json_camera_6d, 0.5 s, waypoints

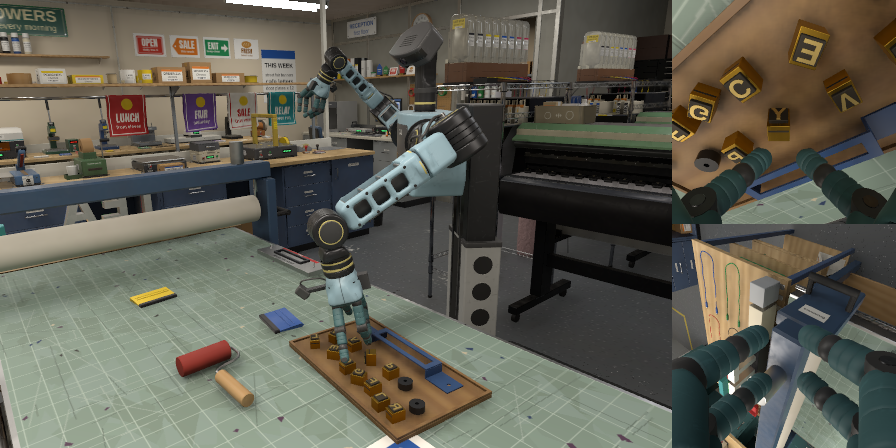R -111 -418 1793, -50 74 45, 65 66 -38, 18, tips 19 -17 131, 19 17 131, -19 17 131, -19 -17 131. L 42 214 926, 26 93 24, 7 -27 96, 112, tips 19 92 115, 19 -92 115, -19 -16 131, -19 17 131. Base. Camera 514, -3 -97 -26
{"right": {"position": [-0.111, -0.418, 1.793], "rotation": [0.573, -0.100, 0.813, 0.647, 0.663, -0.375], "gripper": 0.018, "thumb": [0.019, -0.017, 0.131], "index": [0.019, 0.017, 0.131], "middle": [-0.019, 0.017, 0.131], "ring": [-0.019, -0.017, 0.131]}, "left": {"position": [0.042, 0.214, 0.926], "rotation": [-0.963, 0.235, 0.131, 0.065, -0.267, 0.961], "gripper": 0.112, "thumb": [0.019, 0.092, 0.115], "index": [0.019, -0.092, 0.115], "middle": [-0.019, -0.016, 0.131], "ring": [-0.019, 0.017, 0.131]}, "base": [0.000, 0.000, 0.000]}

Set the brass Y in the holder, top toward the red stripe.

{"right": {"position": [-0.111, -0.418, 1.794], "rotation": [0.574, -0.100, 0.813, 0.647, 0.664, -0.375], "gripper": 0.018, "thumb": [0.019, -0.017, 0.131], "index": [0.019, 0.017, 0.132], "middle": [-0.019, 0.017, 0.132], "ring": [-0.019, -0.016, 0.130]}, "left": {"position": [0.044, 0.222, 0.924], "rotation": [-0.962, 0.239, 0.131, 0.067, -0.259, 0.964], "gripper": 0.112, "thumb": [0.019, 0.092, 0.116], "index": [0.019, -0.092, 0.115], "middle": [-0.019, -0.021, 0.131], "ring": [-0.019, 0.021, 0.131]}, "base": [0.000, 0.000, 0.000]}
